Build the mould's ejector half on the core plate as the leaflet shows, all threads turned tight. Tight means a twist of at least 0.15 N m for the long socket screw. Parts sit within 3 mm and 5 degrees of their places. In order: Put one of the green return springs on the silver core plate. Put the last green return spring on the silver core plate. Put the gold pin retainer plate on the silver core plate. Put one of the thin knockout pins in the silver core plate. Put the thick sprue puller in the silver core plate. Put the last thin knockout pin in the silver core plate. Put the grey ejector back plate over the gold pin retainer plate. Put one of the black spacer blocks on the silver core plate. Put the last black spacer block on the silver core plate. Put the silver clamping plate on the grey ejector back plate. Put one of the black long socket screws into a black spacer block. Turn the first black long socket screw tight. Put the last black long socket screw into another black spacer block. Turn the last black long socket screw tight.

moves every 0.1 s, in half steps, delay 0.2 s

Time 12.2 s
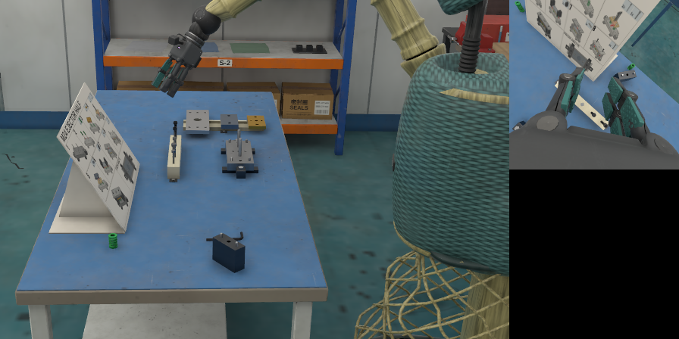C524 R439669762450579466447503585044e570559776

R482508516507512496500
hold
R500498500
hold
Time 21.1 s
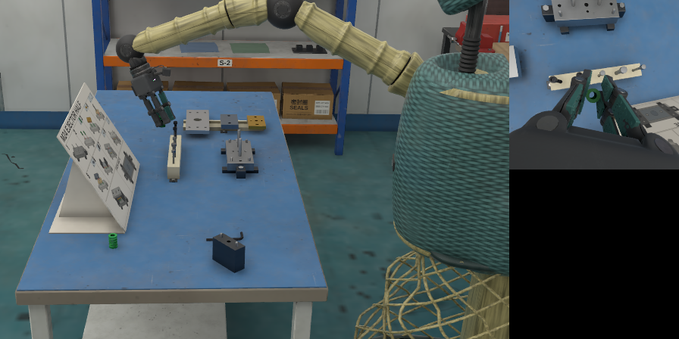C524 R438697772545588486470500404020e524609768

R554492499501440497500e530444488
R554494499501440497500
R552496500500442500500
R553494497500442500500
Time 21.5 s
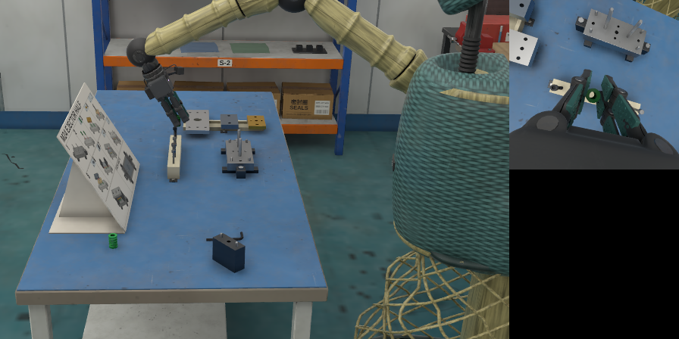C524 R448696772548588505510500401020e531596764

R553492497502442499500
R552492500502442499500
R552494500500442500500
R552494500500442500500e554446506
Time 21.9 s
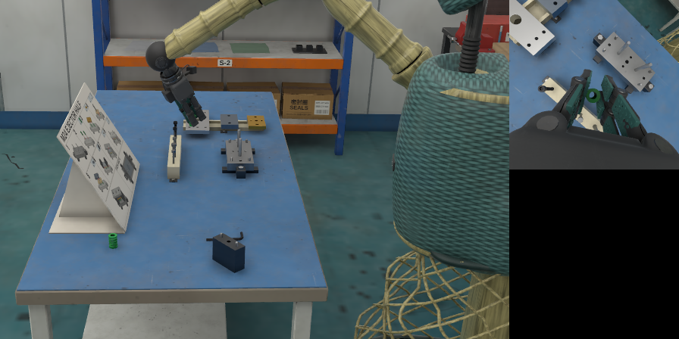C524 R462695772539588528557500418020e540582761

R551492499500444500500e554450511
R551494499499444498500e556450510
R550494497500442500500e559452510
R551494499500442500500e561454514
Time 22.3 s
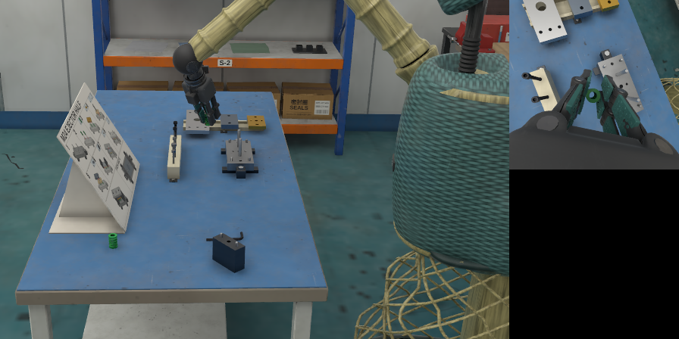C524 R473694772523588542587500451020e552570762

R553492497500444500500e561456518
R553494497500444500500e563460522
R550494497501444497500e563464524
R546496497501448497500e559470526
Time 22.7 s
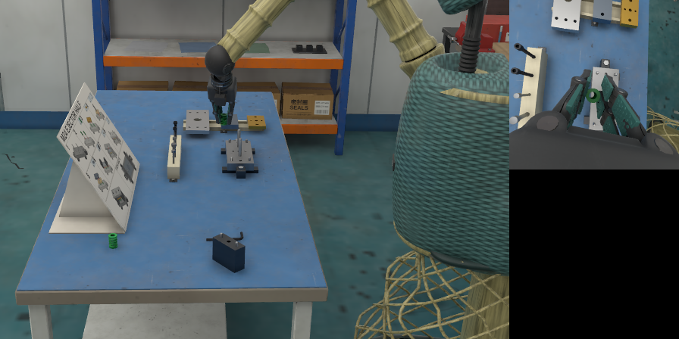C524 R485693772502588548600501494020e565560765

R535504499500460500500
R525510498500474500500
R511508498499488498500
R503504501
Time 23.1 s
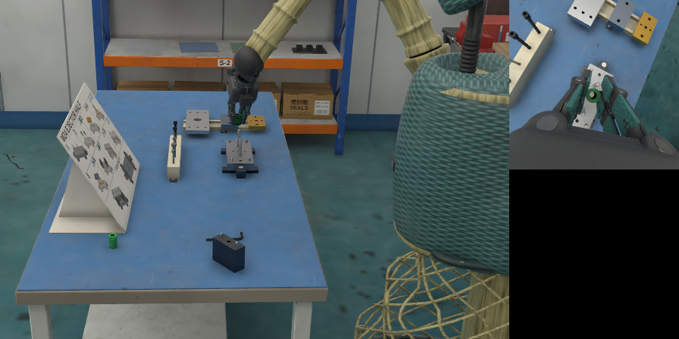C524 R494693771486588546596500529020e577553770

R501500502
hold
hold
R499500498
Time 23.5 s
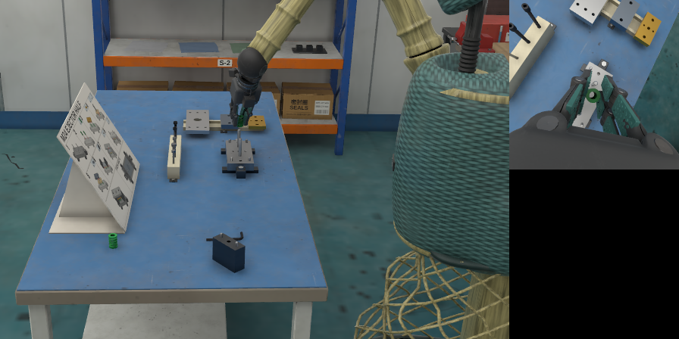C524 R495694771485588545595500532020e578553771

R498500497
R498500497
R499500498501498502500
hold
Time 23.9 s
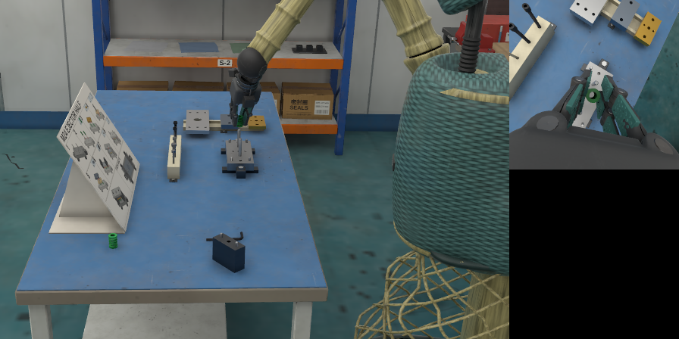C524 R494694771485588545595500532020e578553771

R500498500500500500500
R500498500
hold
hold
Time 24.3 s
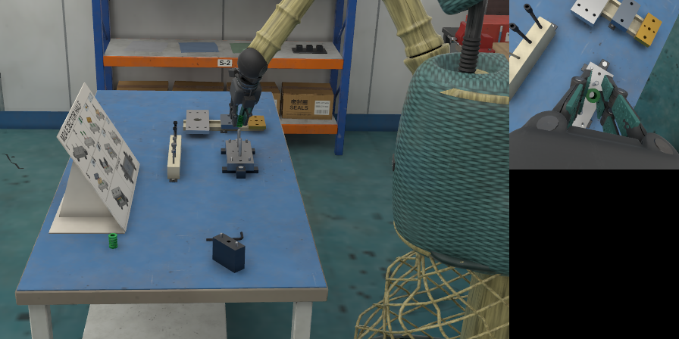C524 R494694771484588546595500533020e578553770

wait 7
R502498499
hold
hold
R500500500
hold
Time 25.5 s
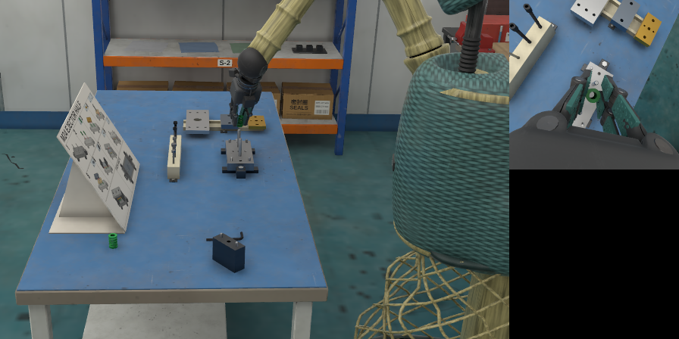C524 R494694771484588546595500533020e578553770

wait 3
R499506513
R500514526503500501500
R500518533
R499518529503500501500
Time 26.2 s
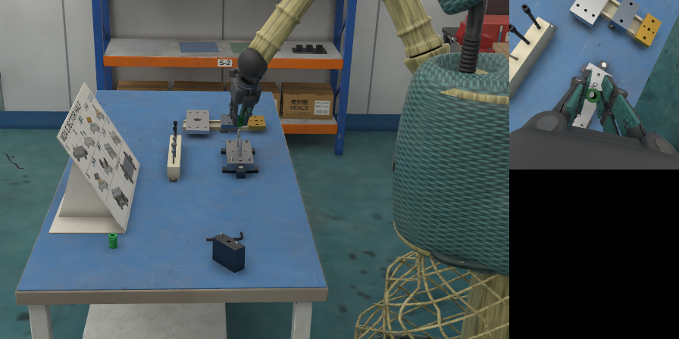C524 R494695773484588546595500533020e578553771

R501514516
R500512504e492504503
R500510500
R500512500
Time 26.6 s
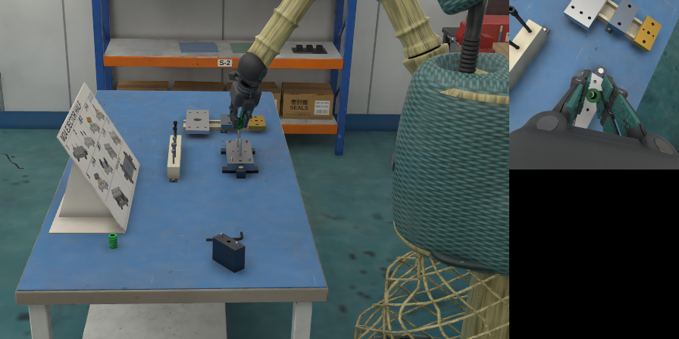C524 R494699778484587547595500533020e576554771

R500522500
R500534500
R500550500
R500556500e459524483
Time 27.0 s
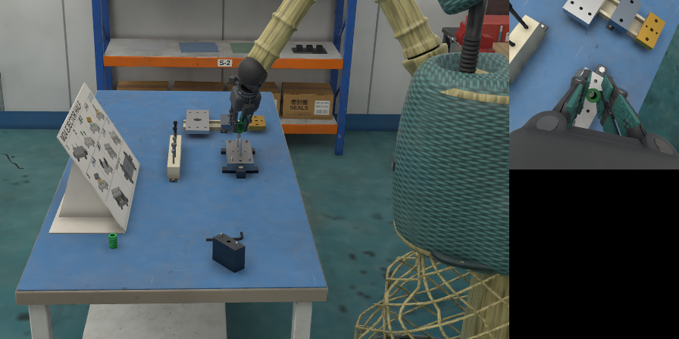C524 R494703778484587547595500532020e573556771

R500546500e466522491
R501528502e479514492
R503514501e490506495
R500504500
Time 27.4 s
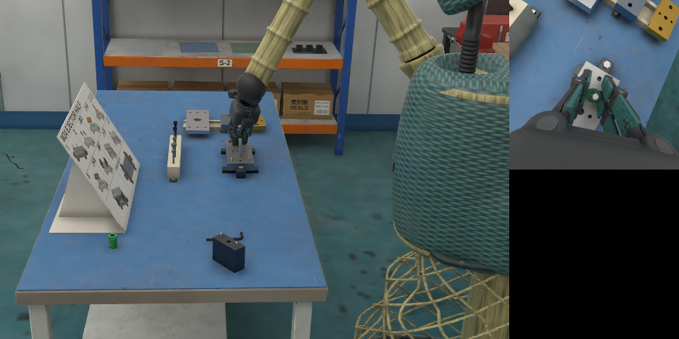C524 R494713778484587547595500532020e565561767

hold
hold
R500502500501500502520
hold
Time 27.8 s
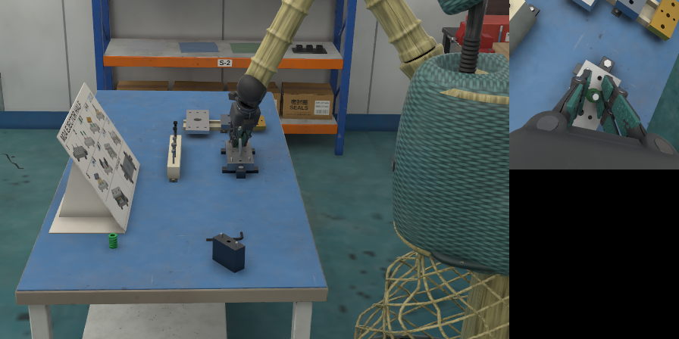C524 R494714778484587547595500532020e564561767

R500502500500500500500
hold
hold
hold
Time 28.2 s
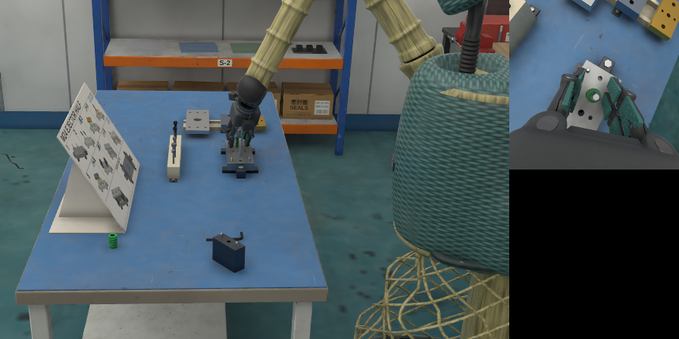C524 R494714778484587547595500532040e564561766

hold
hold
R499472498
R498442497
R496418486500496500500e559466522
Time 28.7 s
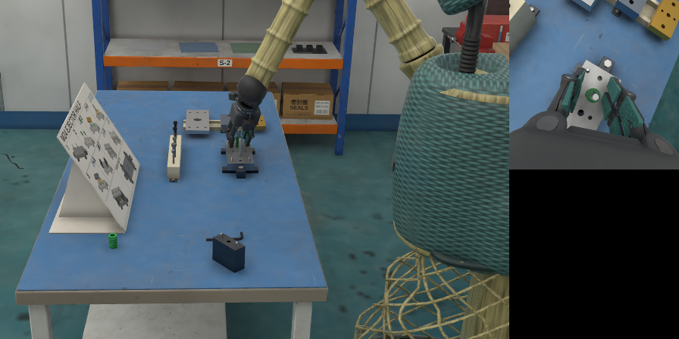C524 R494714778484587547595500532040e564561767

R486412471500490500500e558468520
R468438442500482500500e528482499
R457472416500474500500e493498478
R449494404502470499500e475508468
